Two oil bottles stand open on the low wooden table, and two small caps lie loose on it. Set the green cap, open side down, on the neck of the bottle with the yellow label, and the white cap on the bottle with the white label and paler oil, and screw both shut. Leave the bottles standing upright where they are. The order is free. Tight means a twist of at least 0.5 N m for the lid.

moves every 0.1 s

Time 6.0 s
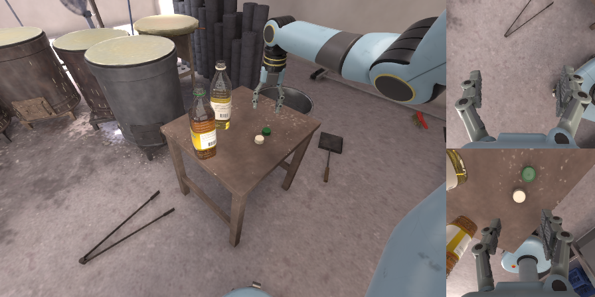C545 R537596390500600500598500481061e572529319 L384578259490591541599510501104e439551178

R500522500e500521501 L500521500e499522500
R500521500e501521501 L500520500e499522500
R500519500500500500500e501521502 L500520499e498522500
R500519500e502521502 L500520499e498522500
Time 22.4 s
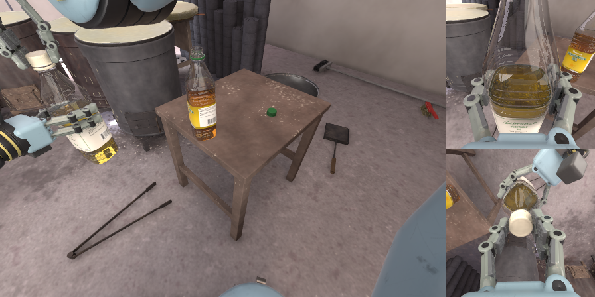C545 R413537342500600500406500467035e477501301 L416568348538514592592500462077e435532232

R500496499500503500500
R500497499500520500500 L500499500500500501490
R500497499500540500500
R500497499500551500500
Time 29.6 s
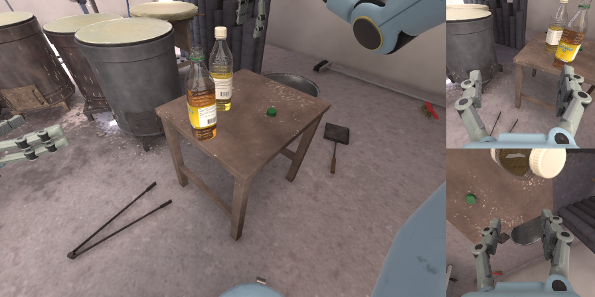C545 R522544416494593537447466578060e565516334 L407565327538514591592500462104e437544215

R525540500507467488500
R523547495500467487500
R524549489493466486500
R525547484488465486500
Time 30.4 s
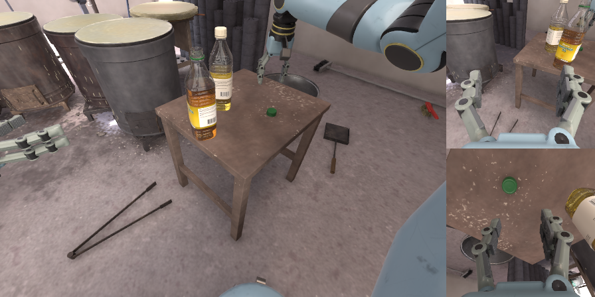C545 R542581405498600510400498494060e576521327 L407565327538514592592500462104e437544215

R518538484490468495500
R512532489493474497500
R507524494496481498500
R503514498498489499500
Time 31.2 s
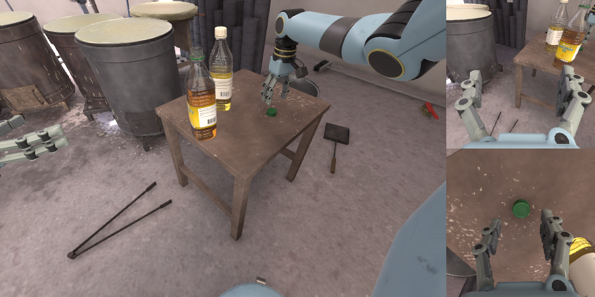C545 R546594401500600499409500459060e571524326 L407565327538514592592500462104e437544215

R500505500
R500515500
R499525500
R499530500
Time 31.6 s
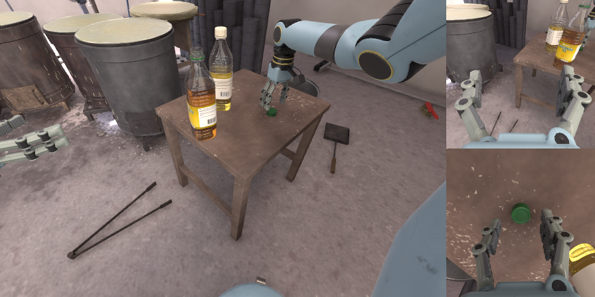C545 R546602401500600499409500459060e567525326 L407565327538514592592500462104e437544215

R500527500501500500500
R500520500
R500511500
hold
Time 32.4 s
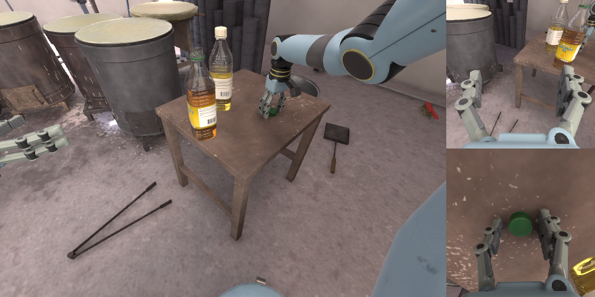C545 R546610401500600500409500459049e561526327 L407565327538514592592500462104e437544215

R501499500500500500460
R500499500500500500460
R500499500500500500490
R500499500500500500490
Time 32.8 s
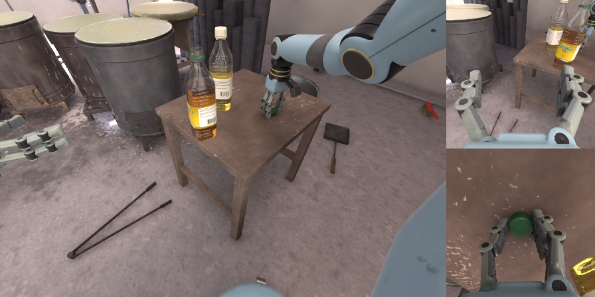C545 R546609401500600500409500459035e561526327 L407565327538514592592500462104e437544215

R500499500500500500490
hold
hold
hold
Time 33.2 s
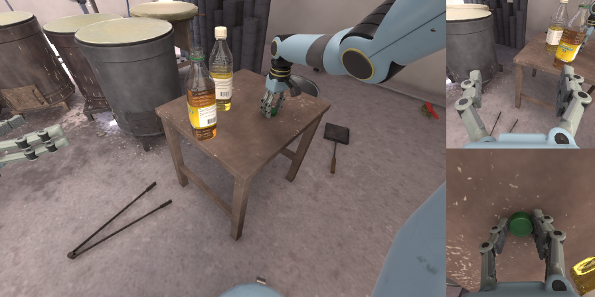C545 R546609401500600500409500459035e561526327 L407565327538514592592500462104e437544215

hold
hold
hold
R500500500
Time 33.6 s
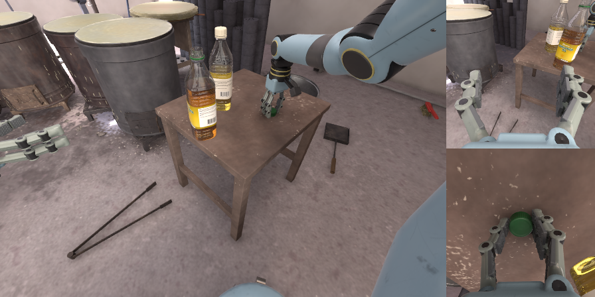C545 R546609401500600500409500459035e561526327 L407565327538514592592500462104e437544215

hold
hold
hold
R500497500 L500497500
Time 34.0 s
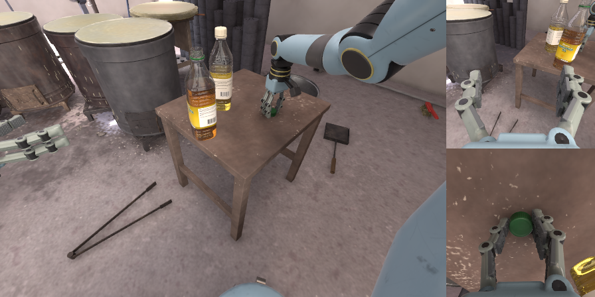C545 R546609401500600500409500459035e561526327 L407565327538514592592500462104e437544215

R499491500e500493499 L500491500e500492500
R499484500e499484500 L500483500500500501500e500483500
R500477500e499477500 L500476500e500476500
R500472500501500500500e502477498 L500472500e500476500
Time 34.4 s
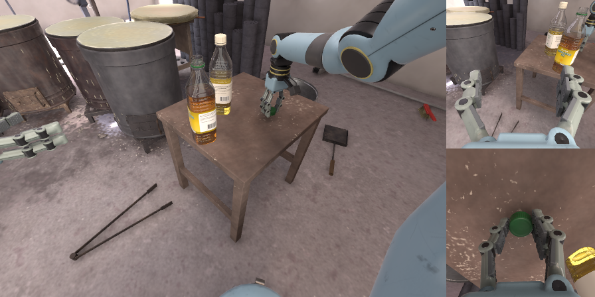C545 R545608401500600500409500459035e561526328 L407563328538514592592501462104e437544216

R500472500e502476499 L500473500e500476500
R501476500e498475500 L501476499e500475500
R501479499e496475501 L500478499e500475500
R500479499e496475501 L500479499e499475500
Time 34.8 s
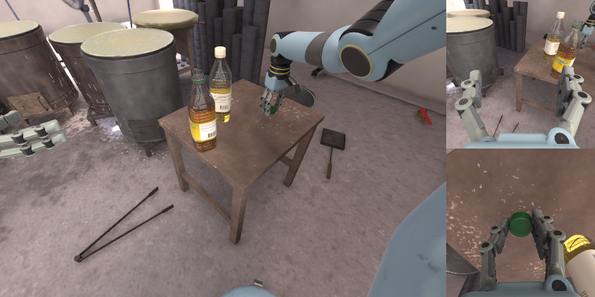C545 R545608402500600501409500459035e560526328 L407562328538514592592501462104e436544216

R500477499e496475501 L500478499e499475500
R500477499e497474501 L500478499e499475500
R500478500e496474501 L500478500e499474501
R500480499e495474502 L500480500e499475501
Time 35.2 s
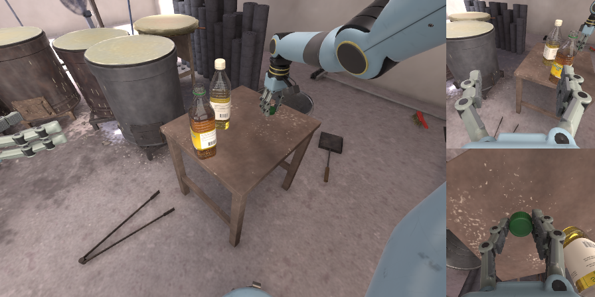C545 R545608402500600501409500459035e559525328 L406563328538514592592501462104e436543216

R500483499499501500500e492473503 L500484500e498475501
R501489499e492479503 L501490499e498481501
R501496499
R501500499 L500500500
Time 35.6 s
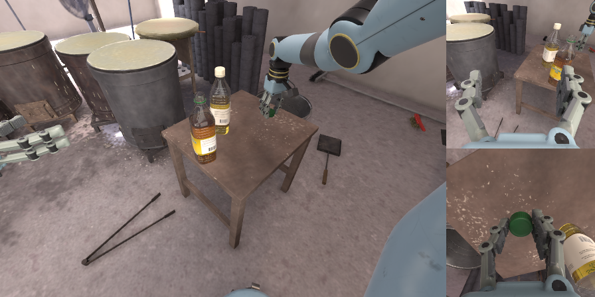C545 R545611402500600500409500460035e556522329 L406566328538514591592500462104e435541217

hold
R500498501
hold
R500497500501497500500
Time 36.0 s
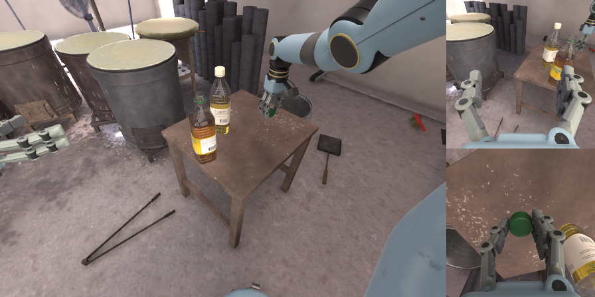C545 R545610402500600500409500459035e556522329 L406566329538514592592501462104e435541217

R498495500501492500500
R495491499502485500500
R489486499504476501500 L500499499
R483483497506469501500
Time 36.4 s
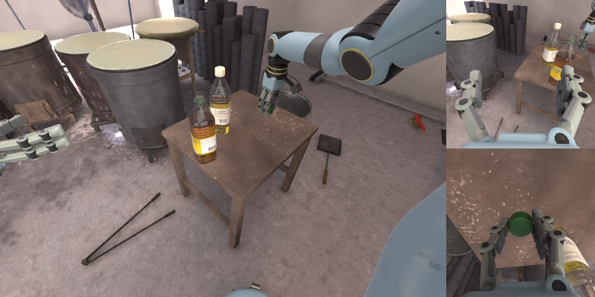C545 R542606402499600504422502437035e560526326 L406566328538514591592501462104e435541217

R477480496509465500500
R472478496511462499500
R469476495512460499500
R467475494512460497500
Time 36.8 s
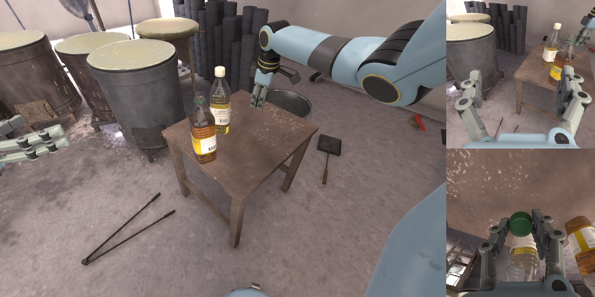C545 R530597400495598519466516407035e568531319 L406566328538514591592500462104e435541217

R466474492514460495500
R465473491514460494500
R464471489514460492500
R464469487514461490500
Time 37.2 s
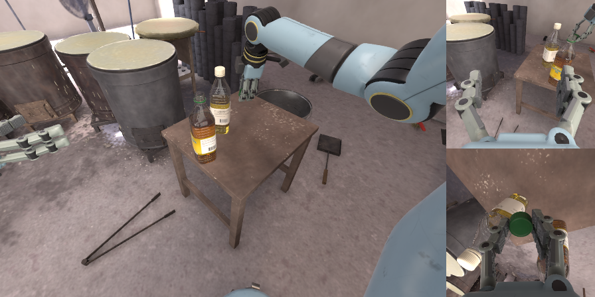C545 R516585396490593534523536409035e570535314 L406566328538514591592501462104e435541217

R465468483514462489500
R466467479512463488500
R468465475510464486500
R469466471507465485500
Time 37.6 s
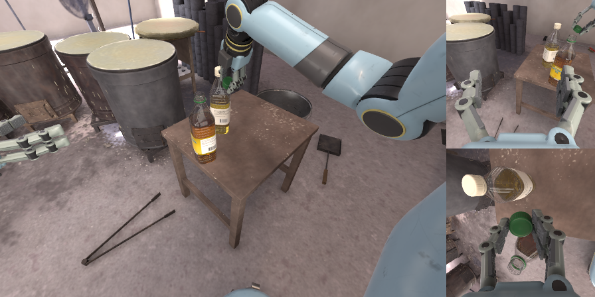C545 R502571387486589543570539441035e566539309 L406566328538514592592501462104e435541217

R470470468504465485500
R472477467499465485500
R475488468495464485500
R478498472493465486500
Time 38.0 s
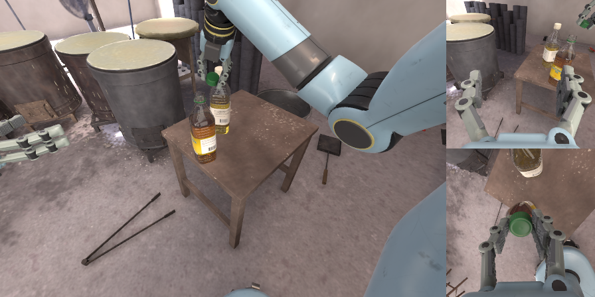C545 R491563374486593535596521484035e555543306 L406566328538514592592501462104e435541217

R480507476492468488500
R483509482493474491500
R486509487496481494500
R490506491498488497500
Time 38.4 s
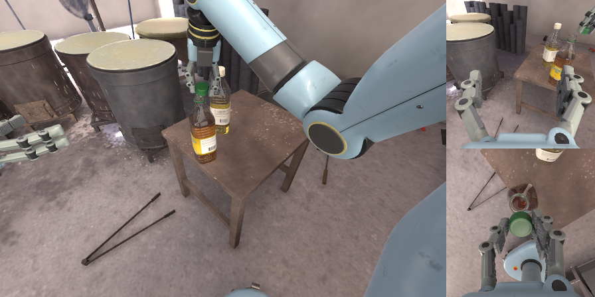C545 R485567367487596523598509516035e545544304 L406566328538514592592501462104e435541217

R495502495499494499500
hold
hold
hold
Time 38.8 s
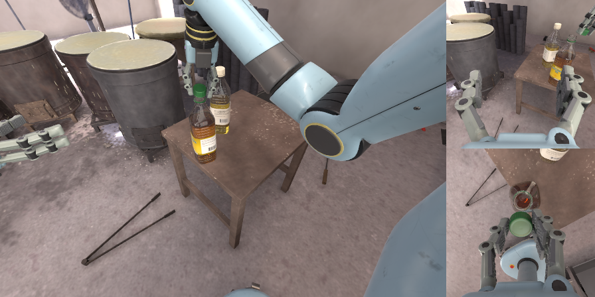C545 R484567366487597522598509519035e544544304 L406566328538514592592501462104e435541217

R500502506
R499504512
R499506515
R499507513
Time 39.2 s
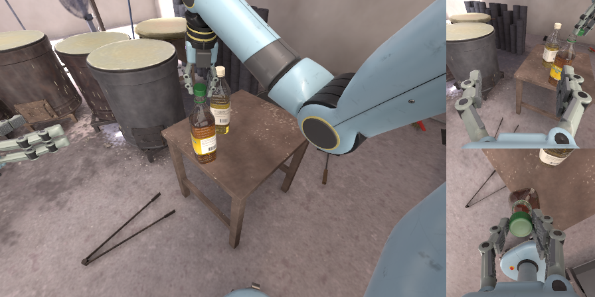C545 R484569371487597522598509519035e543543306 L406566328538514592592501462104e435541217

R499507509
R498506505
R498503503
R497501504
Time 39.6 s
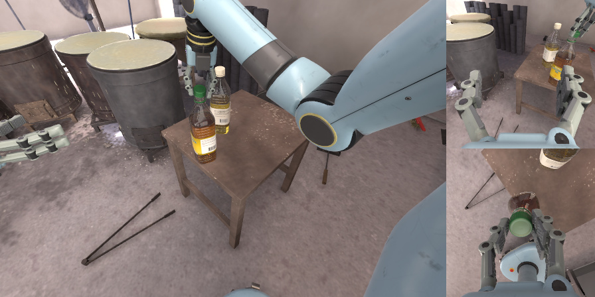C545 R483571374487597522598509519035e542543307 L406566328538514592592501462104e435541217

R498500504499500499500
R498500503498500499500
R499501502497500498500
R500502501495500497500
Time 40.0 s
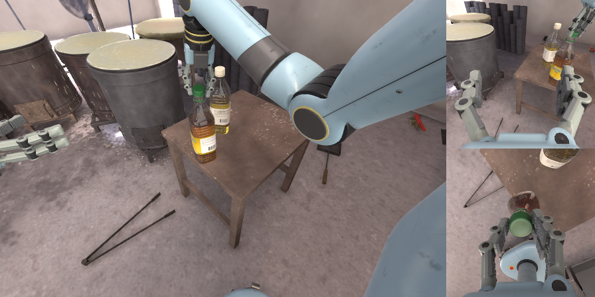C545 R482572375489598518598507519035e540541308 L406566328538514592592501462104e435541217

R500502500492500495500
R500502500491501495500
R501503499490501494500
R501503498490500494500
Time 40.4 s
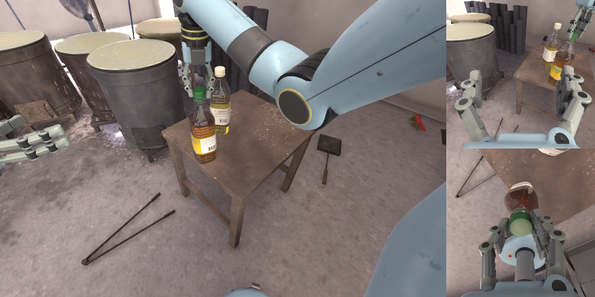C545 R482573375497600505598502518035e534537312 L406566328538514592592501462104e435541217

hold
R500500499498500499500
hold
hold
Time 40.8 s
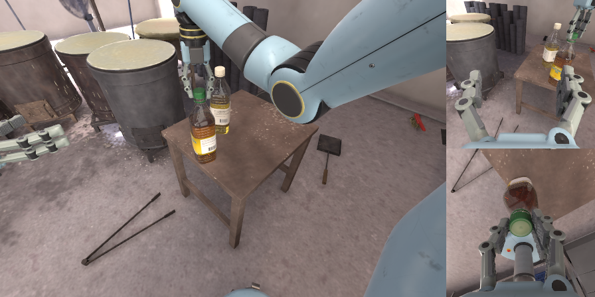C545 R482574374499600501598501518035e532535314 L406566328538514592592501462104e435541217

R500503501499500499500
R500507501499502499500
R500506500499513500500
R501506499500526500500
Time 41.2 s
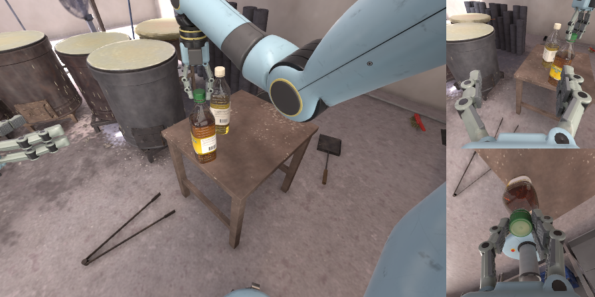C545 R482575375500600500600500506035e531535315 L406566329538514592592501462104e435541217

R501506499500540500500
R501506499500549500500
R501506499499554500500
R501506499499555500500
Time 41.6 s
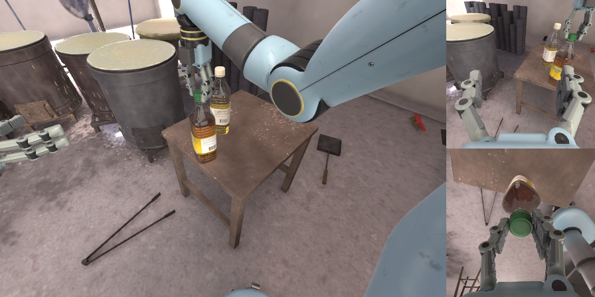C545 R482575375499600500581501442035e532535315 L406566329538514592592501462104e435541217

R501506498500555500500
R501506498500555500500
R501506498499555500500
R501506498499555500500
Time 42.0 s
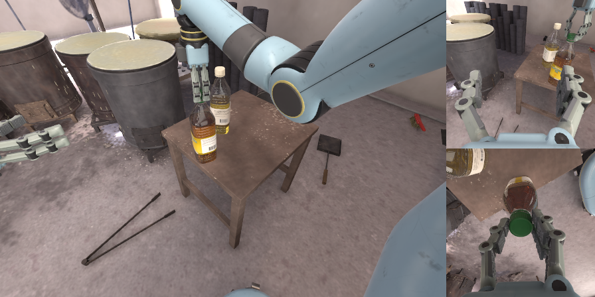C545 R483575375499600501518501402035e532535314 L406566329538514592592501462104e435541217

R501506497499555500500
R501506497499555500500
R500506497499555500500
R500506497499555500500
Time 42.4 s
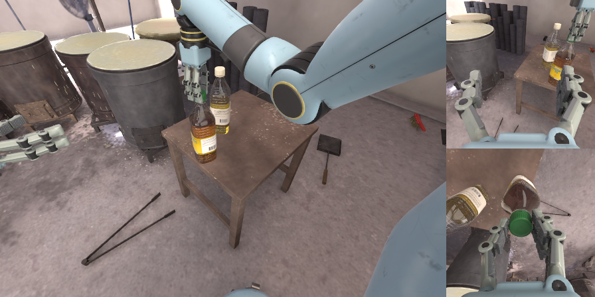C545 R483575374500600501444501417035e532536314 L406565329538514592592501462104e435541217

R500506497499554500500
R500506498499554500500
R500506498499555500500
R500506498499555500500
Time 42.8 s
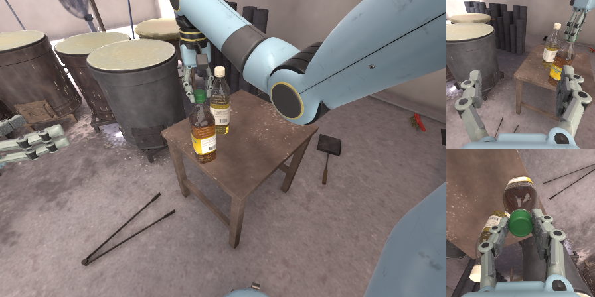C545 R482575374500600501402500480035e532536314 L406565329538514592592501462104e435541217

R500506498499555500500
R499506498499554500500
R499506498499551500500
R500505498500544500500
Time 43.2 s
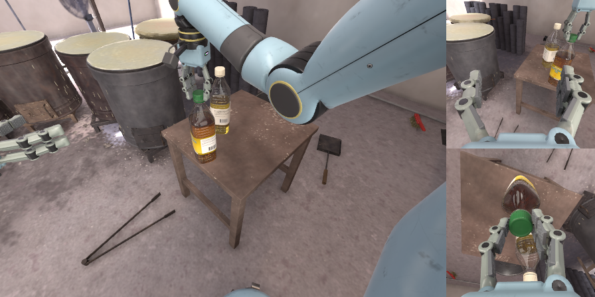C545 R482575374501600501413500550035e531535314 L406566329538514592592501462104e435541217

R500501498500528500500
R500496499
R500491499
R500486499
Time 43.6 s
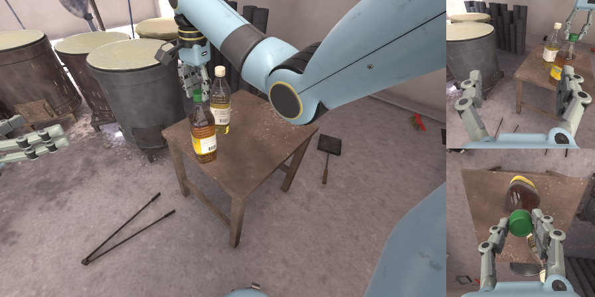C545 R482574373501600500423501564035e531536313 L406566328538514591592500462104e435541216

R500487500500500501500
hold
R501494500
hold
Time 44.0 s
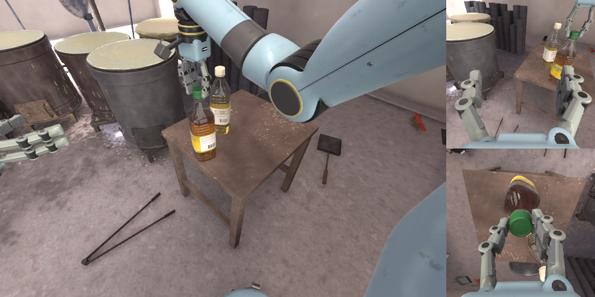C545 R482572373500600500423500564035e531535314 L406566328538514591592500462104e435541216

R500494499
hold
hold
hold
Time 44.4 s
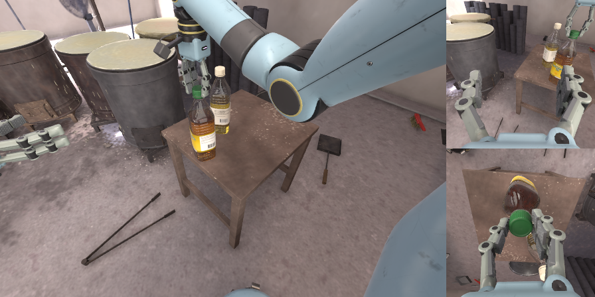C545 R482572373500600500423500564035e531535314 L406566328538514591592500462104e435541216

R498492500500499500500 L501498499
R493487502500497500500 L501497498500501499500
R483486505500494500500 L500497498
R473489506501492500500 L500497498
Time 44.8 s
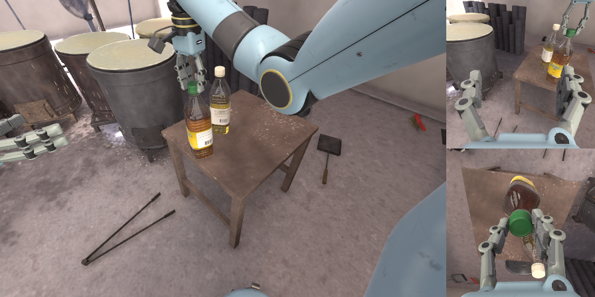C545 R478568375501600500419501559035e528533316 L406565328539514591592500461104e435541216

R461492506501489500500 L500497498
R453492504500487501500 L501496498
R448489498500486501500 L501496498500501500500
R447485492501486501500 L501496498
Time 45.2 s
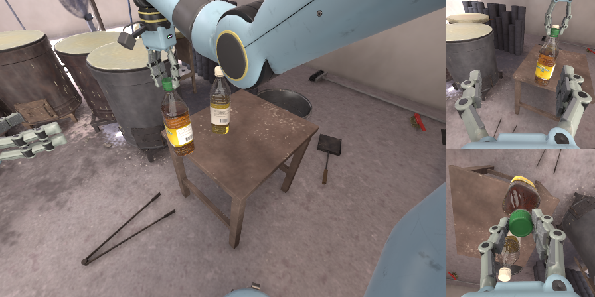C545 R458566376501600500410501543035e512523317 L407564328539514591592500460104e435541216

R449479484501485501500
R451473477500485501500 L500497497
R454469471500485501500 L501497498500501500500
R458467469500485501500 L501496498
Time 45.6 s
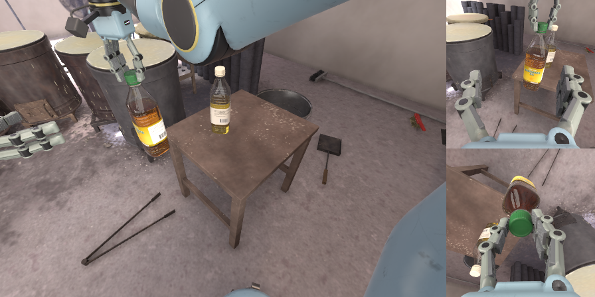C545 R439557366500600500403500523035e497513313 L407563327540514591591500460104e435541216

R461465467500486500500 L501496498
R464464466500486500500 L501497498
R466463465500486500500 L501497498
R469464467500487501500 L501497498500501500500
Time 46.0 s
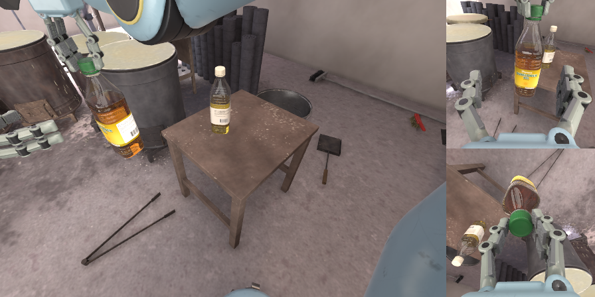C545 R424543353500600501400500503035e487506307 L407562327540514590591499459104e435542216

R474468472499489500500 L501497498
R479473477499490500500 L501497498
R485479483500492500500 L501497498
R490484487500495501500 L501497499
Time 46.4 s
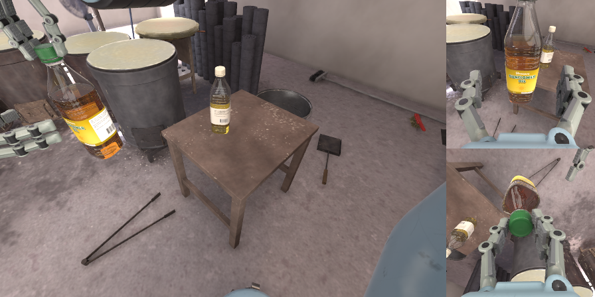C545 R416534344500600500401500490035e480498302 L407561326541514590591499459104e435542215

R493490488 L501497499
R494493488500499500500
R497495491
R499496496
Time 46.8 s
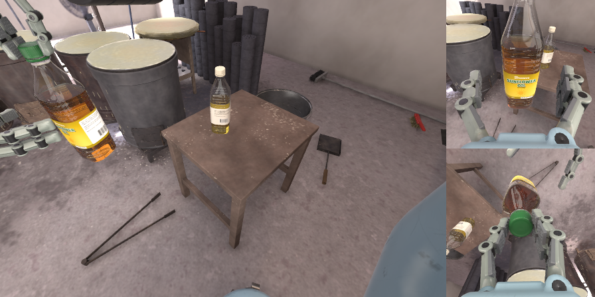C545 R413532340500600500401500488035e479497300 L407560326541514590591499459104e436542215

hold
hold
hold
hold
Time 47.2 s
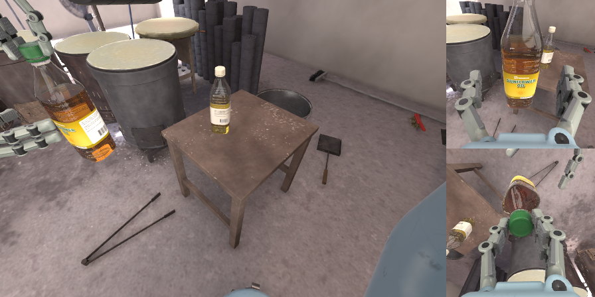C545 R413533341500600500401500488035e478497300 L407560326541514590591499459104e436542215

R501496499 L501499499
hold
R501496498 L501499499500501500500
hold
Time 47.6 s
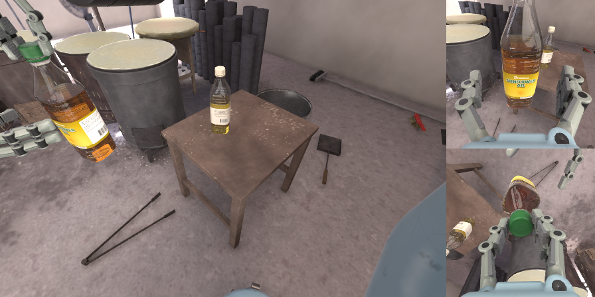C545 R413533340500600500401500489035e478497300 L407560326542514590591499458104e435542215

R501496499
hold
L502499501
L506500507
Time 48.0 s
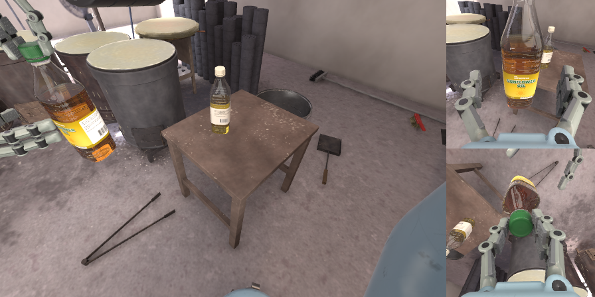C545 R414532340500600500401500489035e479497300 L407560327542514590591499458104e435542215

L510502516
L515504527
L517504534
L516504534
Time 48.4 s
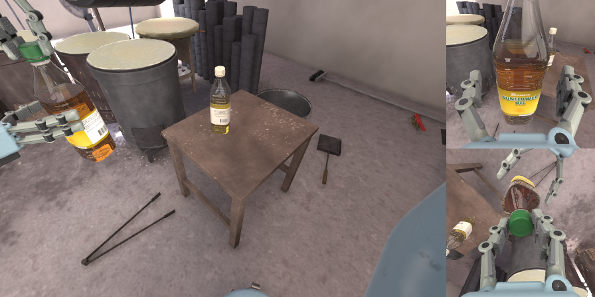C545 R413532340500600500401500488035e478497300 L414562338542514590591499458104e436537223

L513503528500499500488
L510502520
L506501512
L503500505
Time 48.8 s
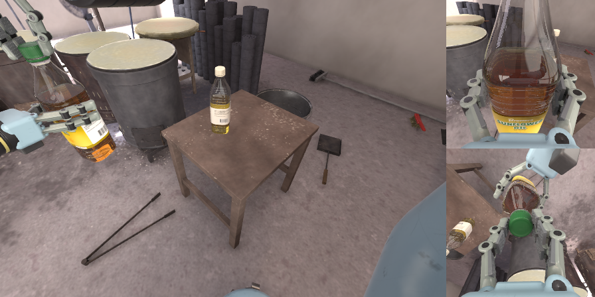C545 R413533340500600500401500488035e478497300 L417563346541514590591499458092e435531231

hold
L500499499500500500482
hold
hold
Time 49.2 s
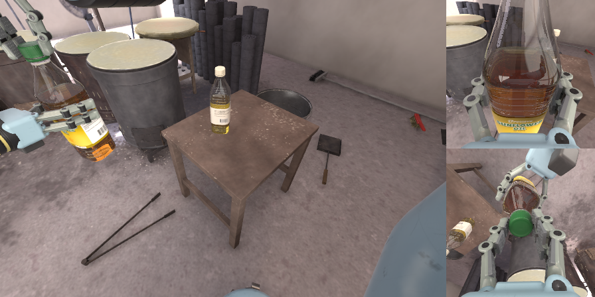C545 R413532340500600500401500489035e479497300 L417563346541514590591499458079e435530231

hold
hold
R501496499500513500500 L501499499
R500496499500533500500
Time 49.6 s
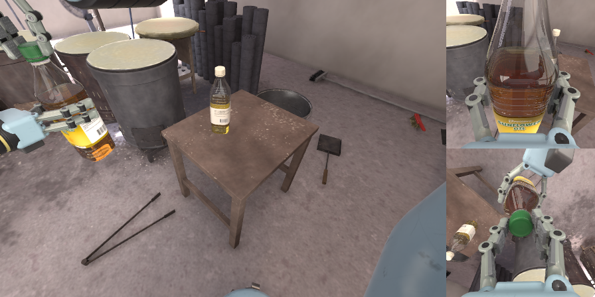C545 R413532340500600500400500501035e479498300 L417563346541514590591499458075e435531231

R500497499500548499500 L501499499500500500495
R500496499500552499500
R500496500500549500500
R500497500501544500500
